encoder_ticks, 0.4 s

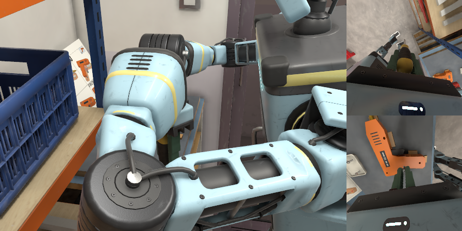R joints 55 60 -48 114 -109 99 136, 397 -334 963, 0 0 -100, -100 2 0, 8. L joints 108 40 -75 131 -70 101 139, 288 146 1154, -4 1 -100, 72 -70 -3, 29. Torso joints 508. Base. Camera 185 719 1571, 14 -86 -49, -99 -16 0
2673,2727,1499,3346,804,3176,3596,8,3275,2505,1193,3535,1251,3202,3632,29,508,0,0,2048

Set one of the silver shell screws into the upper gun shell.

2614,2785,1507,3457,815,3147,3659,6,3276,2505,1193,3535,1251,3202,3632,0,508,0,0,2048
